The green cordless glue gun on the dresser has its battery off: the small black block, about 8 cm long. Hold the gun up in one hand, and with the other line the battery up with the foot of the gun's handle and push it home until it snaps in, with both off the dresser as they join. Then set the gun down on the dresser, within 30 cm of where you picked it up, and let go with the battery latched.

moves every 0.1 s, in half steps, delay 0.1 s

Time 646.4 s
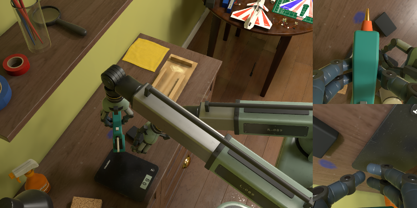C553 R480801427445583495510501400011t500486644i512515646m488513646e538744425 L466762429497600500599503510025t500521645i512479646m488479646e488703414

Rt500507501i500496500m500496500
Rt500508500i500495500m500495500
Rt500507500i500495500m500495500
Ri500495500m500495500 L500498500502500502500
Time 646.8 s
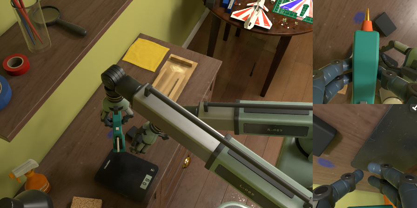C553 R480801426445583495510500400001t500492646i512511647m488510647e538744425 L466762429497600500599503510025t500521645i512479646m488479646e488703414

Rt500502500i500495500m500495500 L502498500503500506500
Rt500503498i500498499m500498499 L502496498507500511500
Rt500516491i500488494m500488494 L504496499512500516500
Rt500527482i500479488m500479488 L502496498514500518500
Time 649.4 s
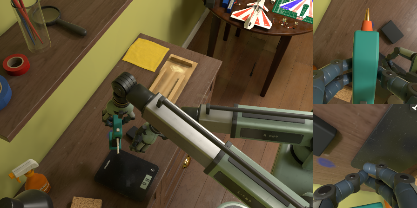C553 R480801426445583495510500400000t500497644i512506646m488505646e538747424 L466762429483598510598516511025t500521645i512479646m488479646e496707408

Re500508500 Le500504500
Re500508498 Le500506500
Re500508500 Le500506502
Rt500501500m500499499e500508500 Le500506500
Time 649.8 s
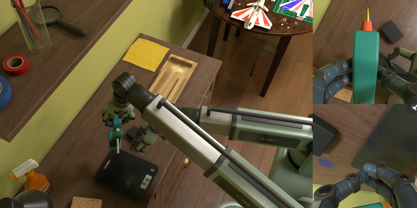C553 R480800426445583495510500400000t500497644i512506646m488505646e539749424 L466762429483598510598515511025t500521645i512479646m488479646e495708408

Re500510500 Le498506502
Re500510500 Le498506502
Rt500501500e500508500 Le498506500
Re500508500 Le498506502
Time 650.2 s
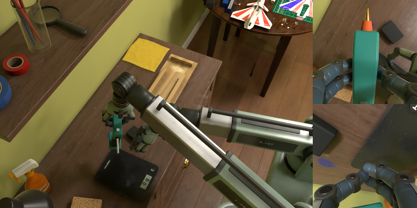C553 R480800426445583495510500400000t500497644i512506646m488505646e539750424 L466762429483598510598515511025t500521645i512479646m488479646e495709408

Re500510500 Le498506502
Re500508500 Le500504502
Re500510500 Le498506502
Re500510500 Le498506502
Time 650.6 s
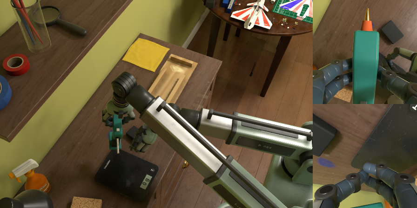C553 R480800426445583495510500400000t500497644i512506646m488506646e538752425 L466762429483598510598516511025t500521645i512479646m488479646e495711408

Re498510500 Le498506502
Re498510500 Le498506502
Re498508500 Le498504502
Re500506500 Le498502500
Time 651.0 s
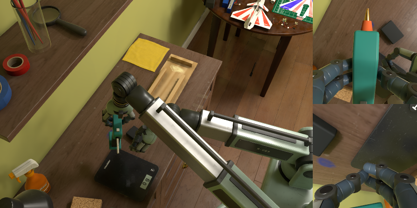C553 R480800426445583495510500400000t500497644i512506646m488506646e538754425 L466762429483598510598515511025t500521645i512479646m488479646e495712409

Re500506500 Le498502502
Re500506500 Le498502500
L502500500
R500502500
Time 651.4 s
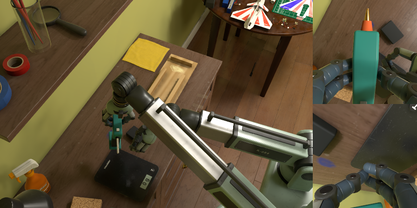C553 R480800426445583495510500400000t500497644i512506646m488506646e538754425 L466762429483598510598515511025t500521645i512479646m488479646e494712409

hold
hold
R509498511500492500500t500497501i500503501m500502501 L513494508500498500500
R515498526500482500500t500476505i500522504m500522504 L526488515502494500500
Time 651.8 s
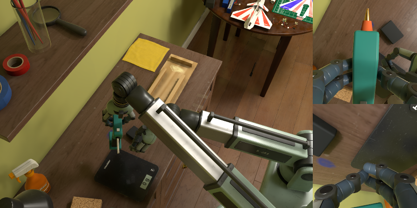C553 R480801427445583494511500401000t500497644i512506646m488506646e538755425 L467762429483598510598515511025t500521645i512479646m488479646e495712409

R525496544500472498500t500454504i500545502m500539504 L541482525502492500500
R529498556500464498500t500451501i500549499m500551499 L548480532504490502500
R532496563500460498500t500462496i500536496 L543480530504490502500
R534498565500458500500i500518497 L533484522502492500500
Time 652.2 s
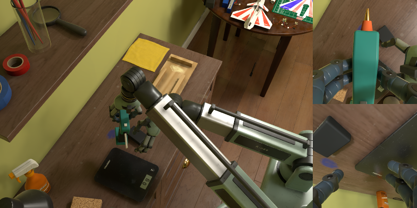C553 R485800436448584483531500405091t500446648i512555648m488554649e540754438 L474759434482598511597516517025t500521645i512479646m488479646e502710413

R534496565502456498500 L519490512
R532498565502456498500
R532498565500456498500t500499500
R532498565500458498500
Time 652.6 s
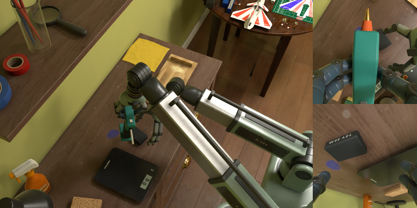C553 R491800447455584471555501417107t500437645i512561647m488561647e541753454 L476758436482598511597516519025t500521645i512479646m488479646e504709414

R526500562500458498500
R515508554500460498500
R486524532500468498500
R458540511500478498500
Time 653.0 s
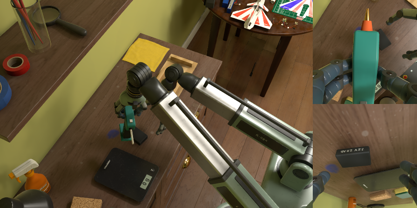C553 R494802457464584460574500433107t500437645i512561647m488561647e537754467 L477758436482598511597516519025t500521645i512479646m488479646e504709414

R446542493
R451534486
R469518488
hold
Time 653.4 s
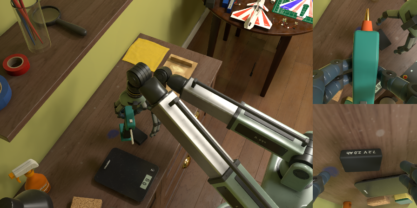C553 R486808455467585459577500436107t500437645i512561647m488561647e528759468 L476758436482598511597516519025t500521645i512479646m488479646e504709414

hold
hold
L502496498503500504500
L502496498507500507500
L502498498507500509500
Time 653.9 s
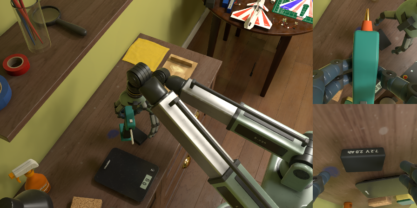C553 R485809455466585459577500436107t500437645i512561647m488561647e528760468 L476758436481597512597517519025t500521645i512479646m488479646e505709413

L502498498507500507500
hold
L500498498502500502500
hold
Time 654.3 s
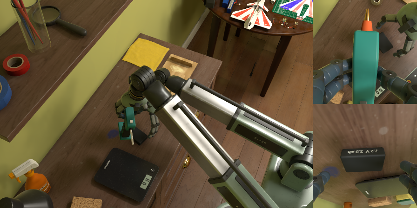C553 R486809455466585459577500436107t500437645i512561647m488561647e528760468 L477758436477596516596520520025t500521645i512479646m488479646e507710411

hold
hold
Re500500500 L502496500e502498500
hold
R500496500e500502500 Le502500500
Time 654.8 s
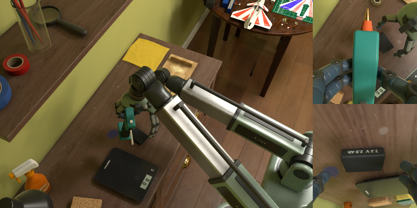C553 R485809455466585459577500436107t500437645i512561647m488561647e528760468 L477758436477596516596520520025t500521645i512479646m488479646e507710411

Re500502500 L500494498e500500502
Re500504500 L500496498e500502502
Re500504500 Le500500500
Re500506500 Le498504502
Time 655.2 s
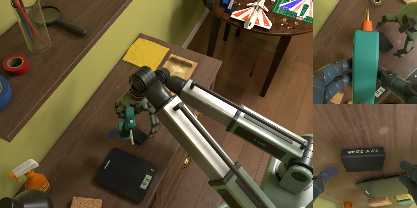C553 R485808455466585459577500436107t500437645i512561647m488561647e527760468 L477758436477596516596520520025t500521645i512479646m488479646e507711412

Re500506500 Le498504502
R500498498
Re500506500 L500498500t500469485m500528487e500502502
L500500500
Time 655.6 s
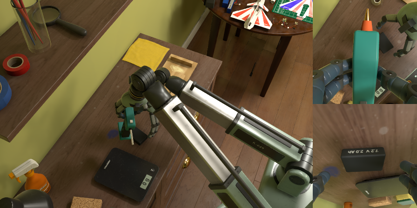C553 R485808455466585459577500436107t500437645i512561647m488561647e527761468 L477757436477596516596520520025t500521645i512479646m488479646e507711412

R502500500
hold
hold
hold
hold
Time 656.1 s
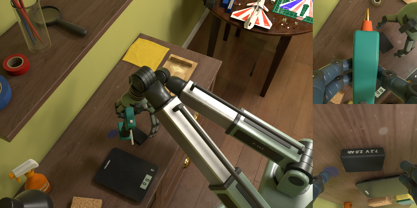C553 R486809455466585459577500436107t500437645i512561647m488561647e527762468 L476758436477596516596520520025t500521645i512479646m488479646e507712412

R496504499
R492508499
hold
R496502498
hold
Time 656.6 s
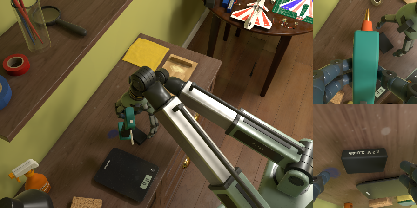C553 R485810455466585459577500436107t500437645i512561647m488561647e526763468 L476758436477596516596520520025t500521645i512479646m488479646e507712412

hold
hold
R497510496t500506500i500496500m500495500
R491524491
R489534489i500496500m500495500
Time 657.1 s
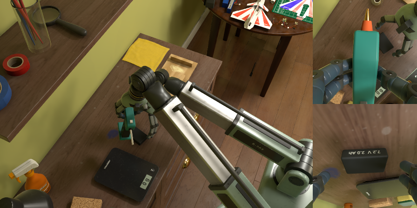C553 R484811455466585459577500436102t500440646i512559647m488559647e526764467 L476758436477596516596520520025t500521645i512479646m488479646e507712412

R491538489t500502500i500496500m500495500
R495534491i500496500m500495500
R497530496502502500500t500502500i500496500m500495500
R498518498t500503500i500496500m500495500
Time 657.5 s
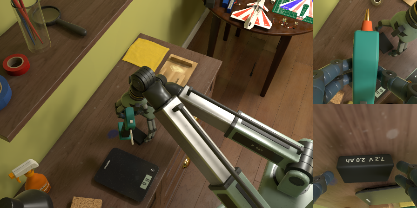C553 R482818453466585459577500436094t500443646i512555647m488553647e525770466 L476758436477596516596520520025t500521645i512479646m488479646e507712412

Rt500504500i500495500m500495500
Rt500504500i500494500m500495500
Rt500504500i500493501m500495500 L500498500
Rt500503500m500499500
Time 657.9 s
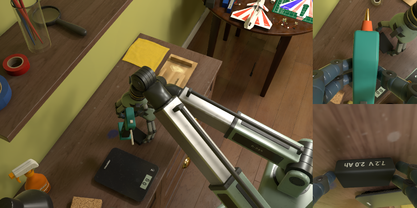C553 R483819453467585459577499436087t500447645i512554645m488548646e524770466 L477758436477596516596520520025t500521645i512479646m488479646e507712412

Rt500503500i500492501m500501500
Rt500498500
hold
Rt500506500m500494500
Rt500523499i500480501m500482499
Rt500537493i500469498m500472496
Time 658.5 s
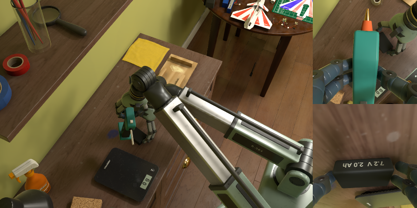C553 R483819452467585459577498436082t500450646i512553646m488546647e524770466 L477758436477596516596520520025t500521645i512479646m488479646e507712412

Rt500537492i500465497m500468495
Rt500535491m500463493
R498502504t500536491
R501484508
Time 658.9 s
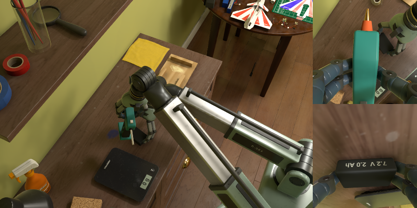C553 R483819452467585459577498436076t500456645i512548646m488548646e524770466 L477758436477596516596520520025t500521645i512479646m488479646e507712412

R507462511503502506500m500462493
R513438506503510508500
R516430498503520510500
R512442487504530515500
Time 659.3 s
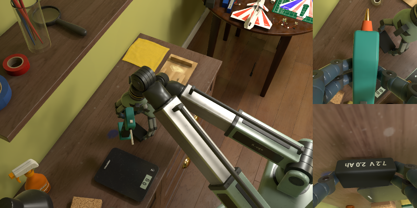C553 R484810454462584462573502431075t500455645i512547646m488547647e529763465 L477758436477596516596520520025t500521645i512479646m488479646e507712412

R505462478504534517500
R502476472504538517500
R500480470504538517500
R500480470504538517500
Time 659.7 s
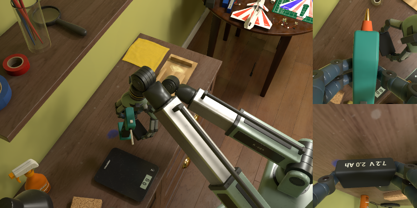C553 R484805450446581475555511417075t500455645i512547646m488547647e539761454 L477758436477596516596520520025t500521645i512479646m488479646e507712412

R500482470506538515500
R500484470506538515500
R498482469504538515500
R490476468504536517500
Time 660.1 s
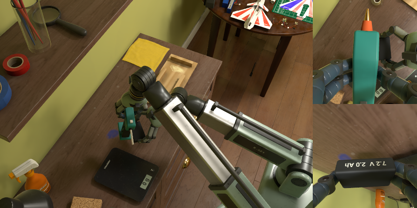C553 R484802445435576492532518407075t500455645i512547646m488547647e546762441 L477758436477596516596520520025t500521645i512479646m488479646e507712412

R480470467504530515500
R471468472503520510500
R468470480
R477480489
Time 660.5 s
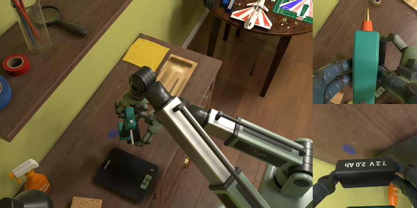C553 R479797440430571503517521404075t500455645i512547646m488547647e545760432 L477758436477596516596520520025t500521645i512479646m488479646e507712412

R489490495
hold
hold
R489488495498498500500
R475478487498498498500
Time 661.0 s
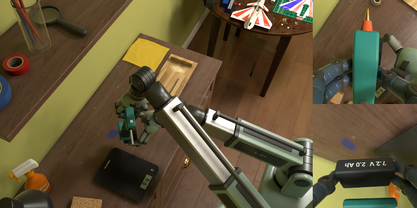C553 R477796440430571503517521404075t500455645i512547646m488547647e543759431 L477758436477596516596520520025t500521645i512479646m488479646e507712412

R468470484496498498500
R472470484
R485470488
R497470490
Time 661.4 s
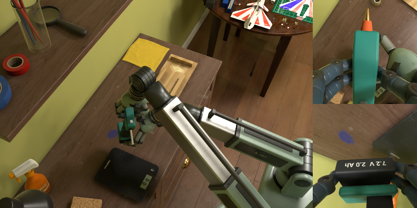C553 R472791437431572501518519404075t500455645i512547646m488547647e537754430 L477758436477596516596520520025t500521645i512479646m488479646e507712412

R505470493
R507468495500500500500
hold
hold
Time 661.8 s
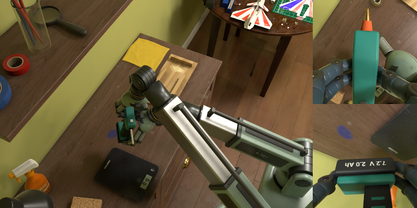C553 R472788436431573501519518403075t500455645i512547646m488547647e537752430 L477756436477596516596520520025t500521645i512479646m488479646e507710412

hold
hold
R502496500
R498506502
R498514504
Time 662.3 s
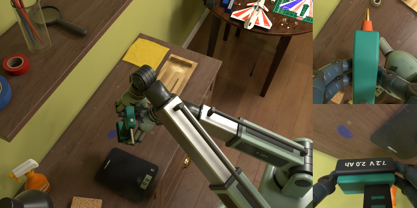C553 R472788436431573500519518403075t500455645i512547646m488547647e537752430 L477756436477596516596520520025t500521645i512479646m488479646e507711412

R498516504
hold
R500506502
hold
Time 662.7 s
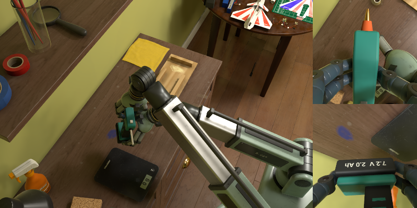C553 R472790437431572501518519404075t500455645i512547646m488547647e537754430 L477758436477596515596520520025t500521645i512479646m488479646e507712412

hold
hold
R502498498t500519498i500485500m500481499
R504496499t500501500i500500501m500500501
R504496499t500498500i500502500m500502500
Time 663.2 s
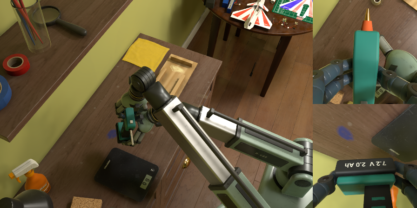C553 R472790437431572501518519404076t500454645i512548646m488547647e537754430 L476758436477596516596520520025t500522645i512479646m488479646e507712412

R506498501t500496500i500504500m500504500
R520510503t500489500i500510500m500510500
R542522505t500481500i500516500m500517500
R565532512t500486500i500511500m500511500
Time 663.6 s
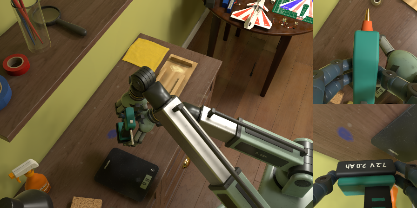C553 R474791437431572501518519404093t500446646i512556647m488555647e541755430 L477758436477596516596520520025t500522645i512479646m488479646e507712412

R582534521t500494500i500505500 L504498501
R592520538 L519510512498500498500
R594502554 L539524525495502491500
R594484569i500499500 L563540542492502487500
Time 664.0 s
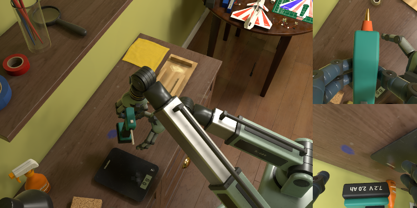C553 R489796442431572501518519404111t500436646i512564647m488564647e556760434 L478759437478596515596519520025t500522645i512479646m488479646e508713414

R591478574 L580550555490504483500
R591474576 L589556562490504481500
R591474576 L591558562489504478500
R591472576 L580562555488502480500
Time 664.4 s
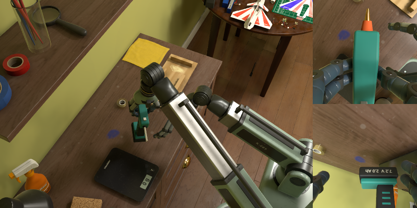C553 R505792455431572501518519404110t500436646i512563647m488564647e570757444 L493769447489599510598510517025t500522645i512479646m488479646e515721426

R591474576 L565562545490502483500
R587474574 L543562528492502487500
R584476569 L524558515493502489500
R567480557 L511546505495500493500
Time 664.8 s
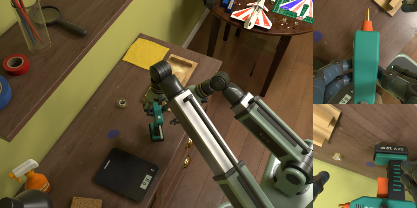C553 R522788468431572501518519404110t500436646i512563647m488564647e583754454 L504781454499600503599501515025t500522645i512479646m488479646e519731434

R549484543 L504532502
R527490524 L500516500
hold
hold
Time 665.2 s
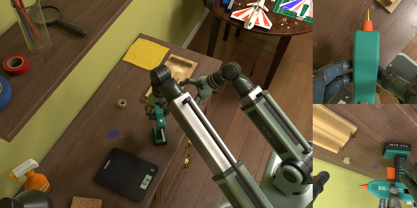C553 R530786476431572501519519404110t500436646i512563647m488564647e588752459 L505787454501600502599499515025t500522645i512479646m488479646e518734435

hold
Lt500475489i500521491m500521491
Lt500491497i500508498m500508498
L500496498t500501500i500499500m500499500
L500492498t500503500i500497500m500497500
L500478498502500500500t500504500i500495500m500495500
L500458498504500502500t500517500i500483500m500483500
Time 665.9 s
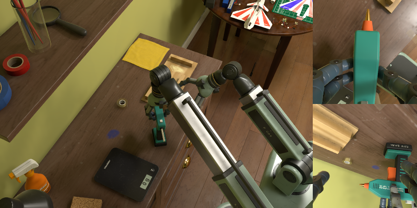C553 R530786476431572501518519404110t500436646i512563647m488564647e588752459 L505786454501600501599499515031t500525645i512476646m488477646e518733435

L500434498507500505500t500523500i500478500m500478500
L500416498511500509500t500517500i500483500m500483500
L500408498515500512500
L501408496517500512500
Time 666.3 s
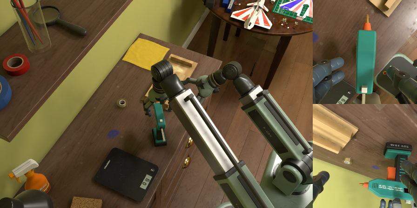C553 R530786476431572501518519404110t500436646i512563647m488564647e588752459 L505774454497600507599502515072t500546645i512456647m488457647e521722432

L501422496515500510500
L500442498511500507500m500499500
L500468498505500505500
hold
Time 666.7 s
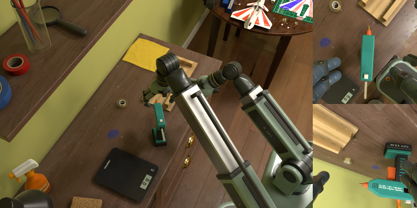C553 R530786476431572501518519404110t500436646i512563647m488564647e588752459 L505761454491598515599507516074t500546645i512455647m488455647e523713428

hold
L500498500
hold
hold
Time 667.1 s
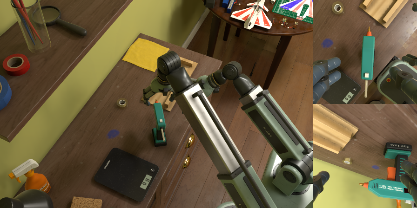C553 R530786476431572501518519404110t500436646i512563647m488564647e588752459 L505760454490598515599507516074t500546645i512455647m488455647e524713428

hold
hold
hold
hold
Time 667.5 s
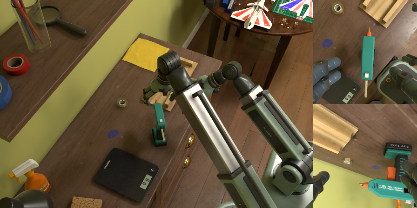C553 R530786476431572501518519404110t500436646i512563647m488564647e588752459 L505760454490598515599507516074t500546645i512455647m488455647e524713428

hold
hold
hold
hold
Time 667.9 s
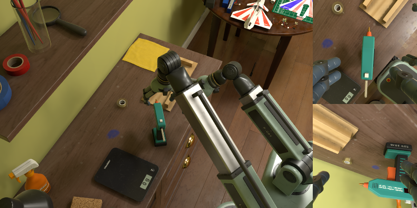C553 R530786476431572501518519404110t500436646i512563647m488564647e588752459 L505760454490598515599507516074t500546645i512455647m488455647e524713428

done
